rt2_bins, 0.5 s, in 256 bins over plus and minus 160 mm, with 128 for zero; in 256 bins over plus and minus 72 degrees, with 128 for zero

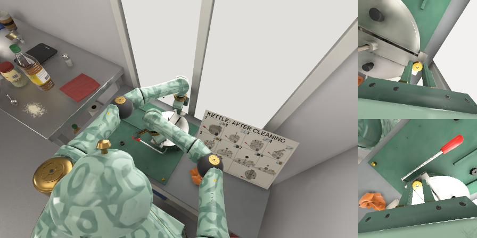R 417 154 118, 0 0 -100, 39 92 0, 24. L 641 151 118, 1 0 -100, 98 22 1, 24. Base. Camera 120 -118 966, 47 24 -85, 50 -87 2

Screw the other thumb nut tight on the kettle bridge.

0 128 128 128 128 127 102 224 128 128 129 128 128 102 224 128 128 128
